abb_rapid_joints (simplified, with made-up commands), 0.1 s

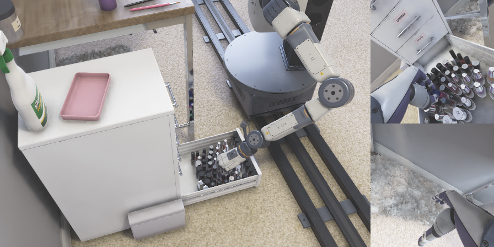R joints 74 38 -91 99 -139 67 -108, 610 -133 342, 0 0 -100, 100 0 0, 96, tips 15 -12 123, 21 106 124, 4 106 125, -13 107 122, -28 104 102. L joints -55 54 9 98 -8 -11 71, 266 524 122, 9 3 -100, -97 -21 -9, 3, tips 15 -32 124, 16 -58 125, 7 -44 66, -10 -41 58, -21 -41 53. Torso joints 166. Base. Camera 397 1309 1376, 1 -64 -77, -100 2 -3
T_ROB_R: MoveAbsJ [74.0,37.8,-90.7,98.6,-139.5,66.6,-108.1], v10, fine, tool0;
T_ROB_R: g_MoveTo 96.0;
T_ROB_R: Set_thumb [15.0,-12.0,123.1];
T_ROB_R: Set_index [21.1,105.6,124.2];
T_ROB_R: Set_middle [4.0,106.3,125.3];
T_ROB_R: Set_ring [-12.5,106.7,121.6];
T_ROB_R: Set_little [-28.1,104.4,102.2];
T_ROB_L: MoveAbsJ [-54.7,53.8,8.6,97.5,-8.5,-10.8,71.3], v10, fine, tool0;
T_ROB_L: g_MoveTo 3.3;
T_ROB_L: Set_thumb [15.1,-32.5,124.0];
T_ROB_L: Set_index [15.9,-57.6,125.2];
T_ROB_L: Set_middle [6.5,-44.0,66.0];
T_ROB_L: Set_ring [-9.6,-40.7,57.8];
T_ROB_L: Set_little [-21.4,-40.7,53.1];
Set_torso [165.6];
Set_base [0.0,0.0,0.0];

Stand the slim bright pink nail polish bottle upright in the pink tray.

T_ROB_R: Set_thumb [14.9,-12.0,123.1];
T_ROB_L: MoveAbsJ [-58.9,55.3,12.0,100.7,-7.2,-11.8,72.0], v200, fine, tool0;
T_ROB_L: g_MoveTo 0.0;
T_ROB_L: Set_thumb [16.8,-46.1,119.9];
T_ROB_L: Set_index [18.7,-45.1,120.3];
T_ROB_L: Set_middle [6.5,-44.0,63.6];
T_ROB_L: Set_ring [-9.7,-40.7,57.6];
T_ROB_L: Set_little [-21.4,-41.7,51.5];
